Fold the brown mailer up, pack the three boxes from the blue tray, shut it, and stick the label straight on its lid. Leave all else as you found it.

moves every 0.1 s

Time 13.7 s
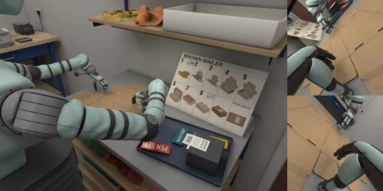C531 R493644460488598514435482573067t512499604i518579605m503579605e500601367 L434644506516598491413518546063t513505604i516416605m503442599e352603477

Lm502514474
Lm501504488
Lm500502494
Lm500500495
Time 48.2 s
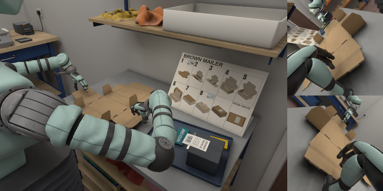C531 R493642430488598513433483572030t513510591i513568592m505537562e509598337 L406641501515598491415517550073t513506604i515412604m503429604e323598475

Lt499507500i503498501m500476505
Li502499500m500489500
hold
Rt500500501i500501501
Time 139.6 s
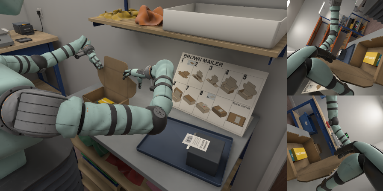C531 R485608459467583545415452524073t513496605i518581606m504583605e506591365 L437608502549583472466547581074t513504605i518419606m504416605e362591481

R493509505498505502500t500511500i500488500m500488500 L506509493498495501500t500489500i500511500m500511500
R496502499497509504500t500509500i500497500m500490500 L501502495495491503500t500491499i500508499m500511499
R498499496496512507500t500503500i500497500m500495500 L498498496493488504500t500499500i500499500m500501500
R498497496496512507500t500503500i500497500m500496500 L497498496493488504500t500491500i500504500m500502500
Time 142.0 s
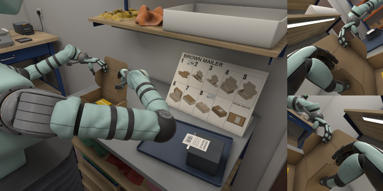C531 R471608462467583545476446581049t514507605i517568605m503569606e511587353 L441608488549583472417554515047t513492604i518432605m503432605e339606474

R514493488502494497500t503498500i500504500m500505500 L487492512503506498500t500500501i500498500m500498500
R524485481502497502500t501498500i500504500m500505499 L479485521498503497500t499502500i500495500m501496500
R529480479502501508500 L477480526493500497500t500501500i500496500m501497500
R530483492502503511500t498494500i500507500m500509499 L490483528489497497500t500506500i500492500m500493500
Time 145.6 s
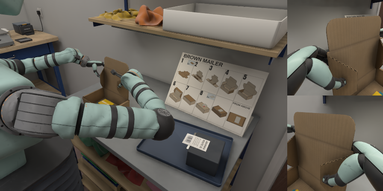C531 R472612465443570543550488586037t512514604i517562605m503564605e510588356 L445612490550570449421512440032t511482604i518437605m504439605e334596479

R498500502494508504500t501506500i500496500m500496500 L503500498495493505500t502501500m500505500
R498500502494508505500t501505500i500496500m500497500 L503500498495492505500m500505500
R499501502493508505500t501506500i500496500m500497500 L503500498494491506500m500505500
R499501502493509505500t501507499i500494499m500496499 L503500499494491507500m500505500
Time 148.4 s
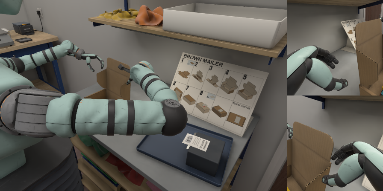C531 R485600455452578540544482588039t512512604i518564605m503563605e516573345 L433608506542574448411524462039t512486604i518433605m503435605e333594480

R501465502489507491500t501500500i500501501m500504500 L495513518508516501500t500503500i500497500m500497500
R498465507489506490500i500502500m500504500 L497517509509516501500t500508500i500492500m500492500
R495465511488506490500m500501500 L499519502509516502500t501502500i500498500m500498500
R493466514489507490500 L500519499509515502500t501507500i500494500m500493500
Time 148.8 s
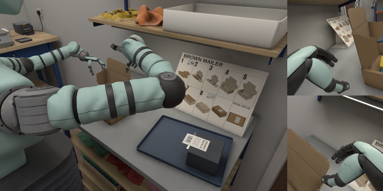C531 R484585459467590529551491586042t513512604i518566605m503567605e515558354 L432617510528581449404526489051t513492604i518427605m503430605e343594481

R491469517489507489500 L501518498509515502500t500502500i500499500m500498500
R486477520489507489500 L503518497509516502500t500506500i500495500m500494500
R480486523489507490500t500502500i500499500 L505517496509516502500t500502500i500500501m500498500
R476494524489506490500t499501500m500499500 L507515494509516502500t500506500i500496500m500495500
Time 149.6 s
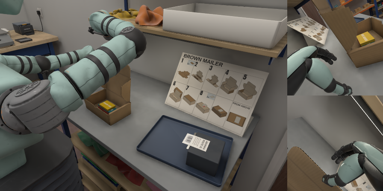C531 R468579478499600500566500575040t512513604i518565605m503566605e490539392 L439631505503594465411518541067t513500604i518420606m503421605e367591480

L518503486509516501500t500502500i500499500m500498500
L519502485508514502500t500505500i500496500m500495500
L518503484507512502500t500502500i500498500m500498500
L516504483504507501500t500504500i500496500m500496500
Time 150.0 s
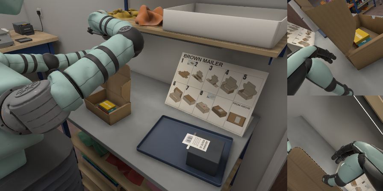C531 R468579478500600500566500575040t512513604i518565605m503566605e488538394 L447634500494597475421511560076t512505604i518416605m503417605e380587477

L514505482502502500500
L512506482t500504499i500496499m500496500
L511506483
L507502488
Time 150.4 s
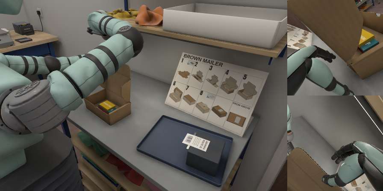C531 R468579478500600500566500575040t512513604i518565605m503566605e488538394 L452637493494597476421510560081t512508604i518414605m503413605e382590474

hold
hold
hold
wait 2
L498498497
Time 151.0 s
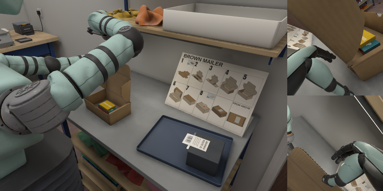C531 R468579478500600500566500575040t512513604i518565605m503566605e488538394 L453637493494597476421510560081t512509603i518414605m503413605e382591474

hold
hold
hold
R511501488500503500500 L497491504498498499500t500499501i500499500m500501500
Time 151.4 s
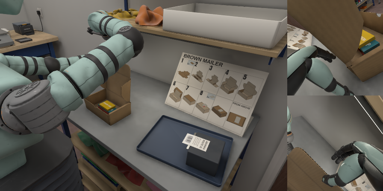C531 R468579478500600500566500575040t512513604i518565605m503566605e488538394 L452637493494597476421510560081t512509603i518414605m503413605e381591474

R521505479500505500500t500503500i500497500m500497500 L495485509496494498500t500497501i500501500m500502500
R515509484500504500500t500504500i500498500m500499500 L495484511494491497500
R504513492t501511498i500493499m500496499 L495483512491488496500t500496501m500502500
R498515497t500503500i500496500m500496500 L493483512490487496500i500502500
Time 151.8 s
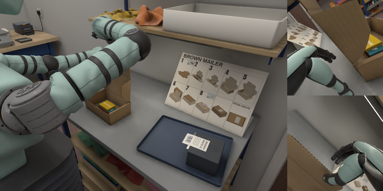C531 R474583472500600500570500572036t512516604i518564605m503564605e494540389 L451631497501595468416517551080t512507604i518415605m503414605e378590476

R497513498t500503500i500496500m500495500 L492483511491487496500t501490502i500507501m500504500
R498507498t500501501i500497501m500496501 L491483509491487496500t501498500i500502500m500503500
Ri500496500m500495500 L490482505491487495500t500494501i500504501
R500499498t500503500i500495500m500495500 L490483502490487495500t500504499i500499499m500502500
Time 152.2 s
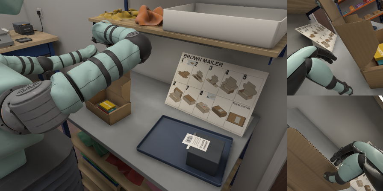C531 R473588472500600500570500572026t513520604i518558605m503559605e494542389 L448624502514589457409529529069t513501606i518420606m503418605e369592479

R500499498t500504500i500494500m500495500 L490484501490487496500t499500500i500501500e474508503
Ri500495500m500495500 L489484500491487496500t500491501i500506501m500505500
Rt500504500i500495500m500495500 L489485498491487495500t500499499i500502500m500503500
Rt500503500i500494500m500495500 L491485495490487495500
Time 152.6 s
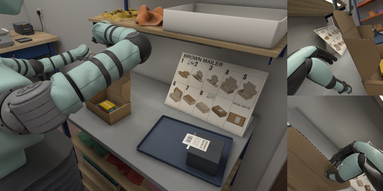C531 R473588472500600500570500572016t513524604i518552605m503553605e494542389 L444617503529581449407537506063t512498606i518422606m503421605e355597480

Rt500504500i500495500m500495500 L492486493490488495500t500503498i500499499m500502500
R500499498t500504500i500494500m500495500 L494487492490488496500t500502500i500498500
Rt500504500i500494500m500495500 L496488491490487496500t500491501i500505500m500505500
Rt499504500i500495500m500495500 L497489490490487495500t500499500i500500499m501500500
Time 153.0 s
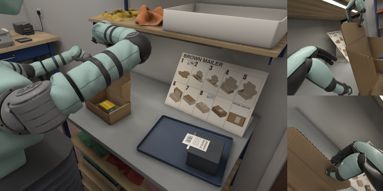C531 R473588472500600500570500572006t513528604i518546606m503547605e494542389 L442611500544571445411542482065t513500605i518422606m503423605e343602477

Rt499504500m500495500 L499490488491488495500t500491500i500504500m500502500
Rt500504500 L501491486495493497500t500503499i500499500
Rt501509497i499492497m501497498 L503491485t500502499m500499500
Rt502519492i498485494m501494496 L505494486503503498500m500499500
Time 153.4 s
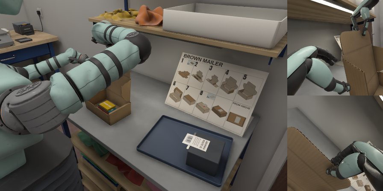C531 R473588472500600500570500572000t513531605i518543606m503543606e494542389 L442607494556563446417544465058t513496605i518424606m503425605e337605475

Rt504527486i498480490m501491494 L506498488506506496500t500504500i500497500m500497500
Rt503526487 L507499490507507494500
Rt503526487i497480490m500490495 L507499491507506495500t500499500i500501499m500501500
L506500490503504497500t500493500i500502500
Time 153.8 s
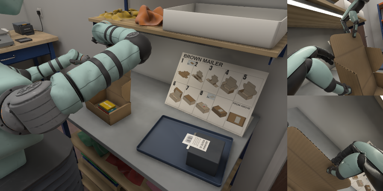C531 R473589472500600500570500571000t513532604i517542605m504542605e494542389 L445607490555564447418553478064t512499605i518422606m503423605e341608473

L506501490498501499500t500498500i500499500
L506501491496498502500t500497500i500502500
L505501492496496503500t501489500i500509500m500504500
L503501494496494504500t501477498i500518499m500508499
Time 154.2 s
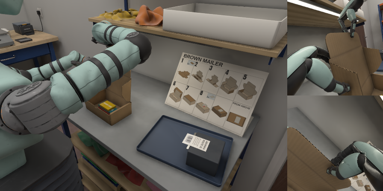C531 R473588472500600500570500572000t512532604i518541605m502542605e494542389 L447608487555562445418551475058t512495605i518424605m503425605e341609473

L503501495495494505500t502470495i500521498m500511499
L503501495495494505500t502477495
L503502495494493506500t502482494i500517496m500512498
L505502495492491508500t500494498i500511497m500507499
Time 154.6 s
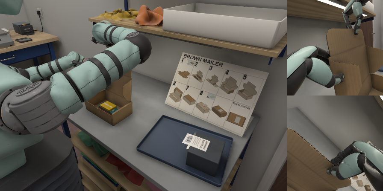C531 R473588472500600500570500572000t512531604i518540605m502542605e494542389 L449610486556562445417540461020t514471602i518441605m503437604e339606474

L506503495491490509500t499495499i500512497m500508499
L505503495492491508500t499497500
L504502496494493507500t500496500i500507499m500504500
Rt505527486i498483491m502491495 L504502496495494506500t500495499m500503500
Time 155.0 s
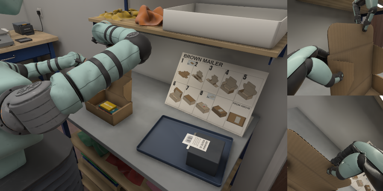C531 R473588472500600500570500572000t512531604i518540605m502542605e494542389 L451611485556562445419526447011t513469601i518447603m503444603e337601477

L504502497494493506500t500493498i499506499m500503500
L504502498493492507500t501489496i499508498m500503500
L503501498493492508500i499508497m500503499
L503502498493492508500t501489495i500508497
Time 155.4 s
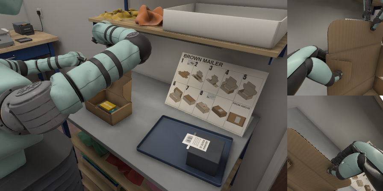C531 R473588472500600500570500571000t512532604i517541605m505542605e494542389 L452612485556562445425510435004t514466601i517450603m503448603e338597479

L504502498493491508500t501486494i500513495m500506498
L504502498493491508500m500505499
Rt505526487i498481490m499490494 L504502498493492507500t501487495i500514495
L503503498496496505500t502486495m500504499
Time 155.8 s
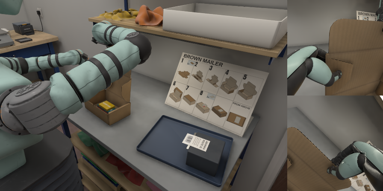C531 R473589471500600500570500571000t512532604i517542605m505542605e494542389 L453612485556562445433495426001t513465601i518451603m503451602e340594481

L503502497499499502500i499513495
hold
hold
L503503497496497504500
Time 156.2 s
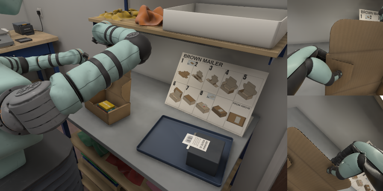C531 R473589471500600500570500571000t513532604i518541605m507542605e494542389 L453612485556562446434493425001t513465601i518452603m503451603e340593481

L504504497494494506500
Rt506526486m497489493 L504504497496495505500m501505498
L503503496499499502500
L502503496503504497500
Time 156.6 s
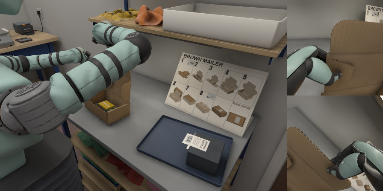C531 R473589471500600500570500571000t513532604i518541605m506542605e494542389 L453612485556562445440485422001t512465601i518452603m504450603e341592482

L500502496507508493500t502490496i499509497m500505498
Rt506527487m499490495 L499501496509510492500t501496499i500503499m500502499
L499500496509510492500t499500500i500500499m500499500
L499500496509510492500t499501500i500500499m500498500
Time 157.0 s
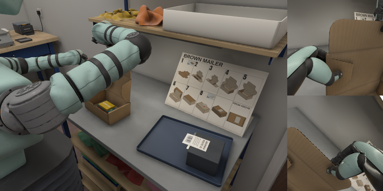C531 R473588472500600500570500571000t513532604i518541605m503542605e494542389 L453612485556562445429502429003t513466602i518450604m504451603e339594481

Rt506527486m501492495 L498499496509510492500t499500499i500502499m500499500
L496497498508509492500t499500500i500501500m500499501
L494496500507508493500t499502500i500499500m500497500
L494496501506507493500t499512501i500490501m500490501
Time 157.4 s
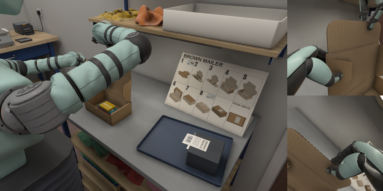C531 R473588472500600500570500572000t513532604i518541605m505542605e494542389 L451612485556563445421518441008t512469602i518448604m504449603e337597479

Ri497483491m500490494 L493495502506507494500t500509501i500494501m500495501
L490496505t500515501i499489500m500491501
L487497510t501510501i499493500m500497501
Rm503493496 L483490518503504497500t501512501i499490500m500491501
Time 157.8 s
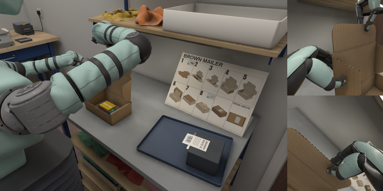C531 R473588472500600500570500572000t513532604i519541605m501542605e494542389 L447611488556563445419525447032t512483604i518437605m504440604e334599478

L480484525507508494500t500503501i500498501m500496501
L485488528508511496500t500505500i500495500m500491500
Rm500490494 L492496527508514500500t500501500i500499500m500496500
L496505522509514502500t500506500i500494500m500492500
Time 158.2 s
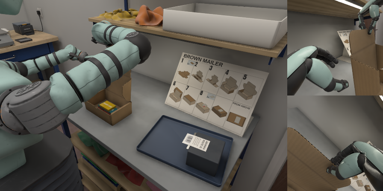C531 R473588472500600500570500572000t514532604i519541605m505543605e494542389 L440607499552565444415534461043t512488604i517432605m504433605e338599478

Rm499488493 L498512516509514503500t500502500i500499500m500498500
Rm497487492 L499516508509514503500t500506500i500496500m500495500
L500518502509514503500t500502500i500499500m500499500
Rm500490494 L501519499509514503500t500505500i500495500m500495500
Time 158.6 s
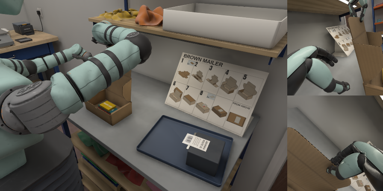C531 R473588472500600500570500572000t514532604i519541605m504542605e494542389 L439613505537574443407535486052t512493604i517428605m504428605e348597480

L502519498509514503500t500502500i500498500m500498500
L503519498510514503500t500504500i500496500m500495500
Rm502492496 L504518497510514503500t500502500i500499500m500498500
L506516495509514503500t500504500i500496500m500496500
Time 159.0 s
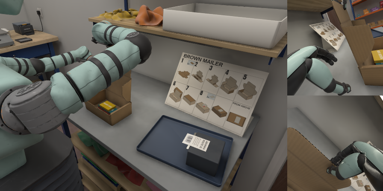C531 R473588472500600500570500572000t513532604i519541605m501542605e494542389 L439624505520583448406531514060t512497604i518424605m504424605e360595480

L508514492509514503500t500502500i500498500m500499500
L511510489509513503500t500504500i500496500m500496500
L513507487509513503500t500502500i500498500m500498500
L515504486510514502500t500504500i500496500m500496500
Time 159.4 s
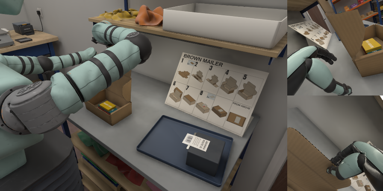C531 R473588472500600500570500572000t513532604i519541605m501542605e494542389 L443630502508589456410526534066t512500604i518421605m504421605e372591479

L516503485510514502500t500502500i500498500m500498500
L517502484509514503500t500504500i500497500m500496500
L517502483509514503500m500498500
Rm503491495 L516502482508512502500t500503500i500497500m500497500
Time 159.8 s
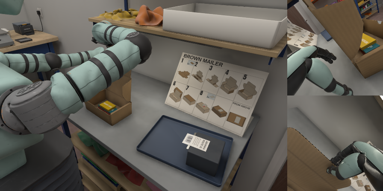C531 R473588472500600500570500572000t513532604i519541605m501542605e494542389 L451633496495595469420515559074t512504604i518417605m504417605e386585474

L514502481506509502500
L513503480t500503500i500497500m500497500
Rt505526487m501490494 L512505480501501500500
L510506480t501503500i500497500m500496500
